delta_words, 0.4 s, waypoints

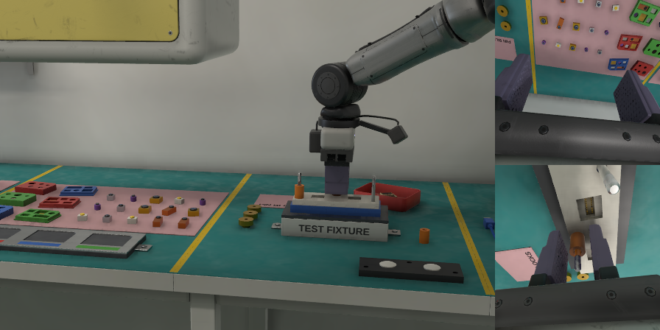R 154 291 1126, 0 100 0, -18 0 -98, 28. L -195 74 1160, 0 100 0, -98 0 18, 94. Base. Camera 369, 0 22 97, 100 0 0

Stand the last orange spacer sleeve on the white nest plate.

R right 4 up 45 near 3 tipaway 0 L right 0 B500500500
